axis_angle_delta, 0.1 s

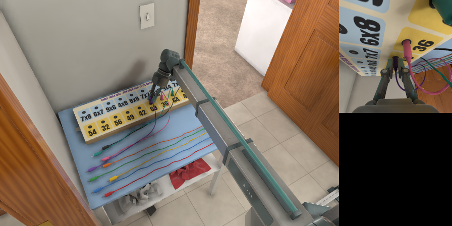R 622 -619 63, 28 50 -82, -87 50 0, 12. Base. Camera 378 222 1030, 11 -62 -78, -98 -20 2

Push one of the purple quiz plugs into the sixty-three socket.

position: 0.0 0.0 0.1; rotation: 0.26 0.95 0.18 0.1; gripper: 2.2
base: 0.0 0.0 0.0
